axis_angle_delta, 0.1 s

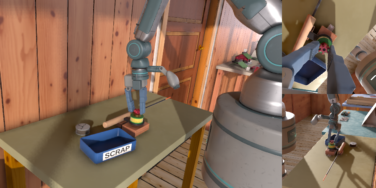R 462 2 96, -14 -4 -99, -96 -25 14, 29. Camera 1 755 466, 50 -80 -32, -82 -56 11

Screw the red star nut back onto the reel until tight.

position: 0.0 0.6 -0.1; rotation: 0.00 0.00 -1.00 27.0; gripper: 0.0
